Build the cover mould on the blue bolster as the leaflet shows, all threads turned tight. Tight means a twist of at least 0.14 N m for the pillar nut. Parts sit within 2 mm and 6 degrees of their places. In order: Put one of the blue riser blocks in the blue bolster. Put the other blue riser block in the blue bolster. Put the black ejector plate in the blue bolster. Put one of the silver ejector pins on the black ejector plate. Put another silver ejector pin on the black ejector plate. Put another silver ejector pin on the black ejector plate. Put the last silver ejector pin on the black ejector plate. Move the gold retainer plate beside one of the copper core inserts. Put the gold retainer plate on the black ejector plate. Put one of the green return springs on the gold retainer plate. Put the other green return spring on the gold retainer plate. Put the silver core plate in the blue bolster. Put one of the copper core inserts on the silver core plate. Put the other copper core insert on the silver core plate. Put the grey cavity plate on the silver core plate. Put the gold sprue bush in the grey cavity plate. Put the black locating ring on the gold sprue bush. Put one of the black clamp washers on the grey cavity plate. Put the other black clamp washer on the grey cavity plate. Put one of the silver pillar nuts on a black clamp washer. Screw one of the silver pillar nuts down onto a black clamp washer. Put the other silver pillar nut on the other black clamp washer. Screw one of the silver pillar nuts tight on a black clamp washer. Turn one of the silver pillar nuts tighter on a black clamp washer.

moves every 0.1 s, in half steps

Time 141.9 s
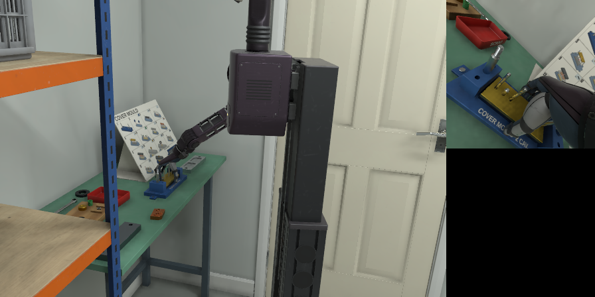C517 R450657651499600499404500527063t512501605i518577606m503577606r490577603l477577591e527575657

R499484498
R499468498
R499460498
R499454498
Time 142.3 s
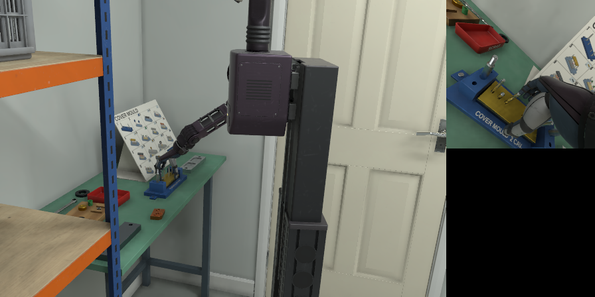C517 R449651651499600499404500527063t512501605i518577606m503577606r490577603l477576591e527571659

R501448498
R501444498
R499452498e487440520
R499468498
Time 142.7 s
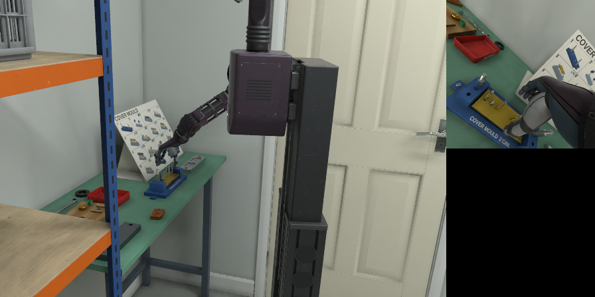C517 R450640651499600499404500527063t512501605i518577606m503577606r490577603l477576591e526559663

R499482498
R499494498
hold
hold
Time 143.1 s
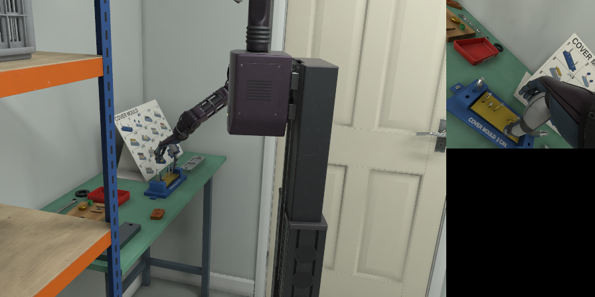C517 R450638651499600499404500527063t512501605i518577606m503577606r490577603l477576591e525556664

hold
B501500500
B510498500
B523494500
B534491500
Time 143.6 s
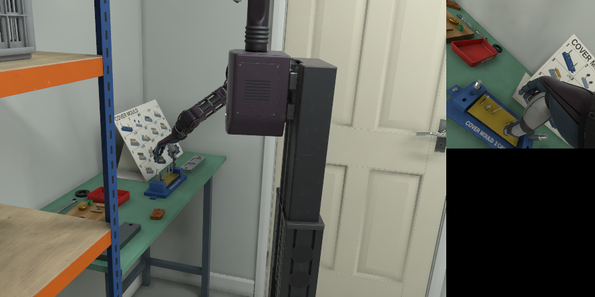C517 R448637652499600499404499527063t512501605i518577606m503577606r490577603l477576591e520556665

B535490500
B525493500
hold
hold
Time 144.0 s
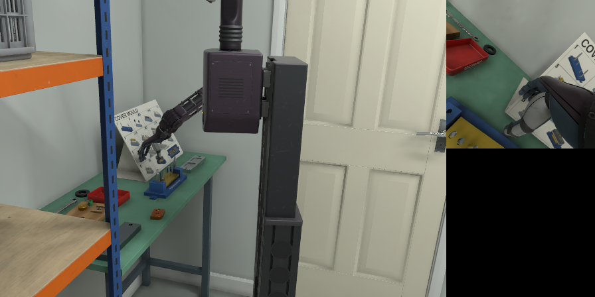C517 R432639656500600499404501527063t512501605i518577606m503577606r490577603l477576591e510556668

hold
hold
hold
hold
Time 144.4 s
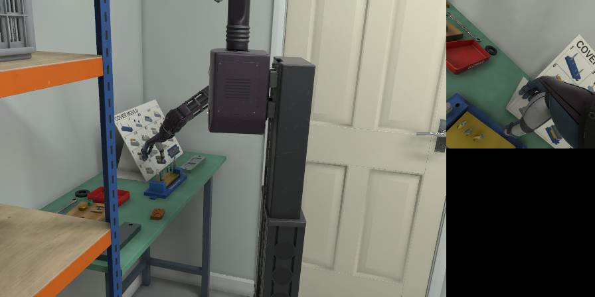C517 R436638655499600499404500527063t512501605i518577606m503577606r490577603l477576591e511556668

hold
hold
R492500473500492500500t500502500i500498500m500497500r500498500l500497501
R481504447500484500500t500510500i500489500m500488500r500489500l500488501
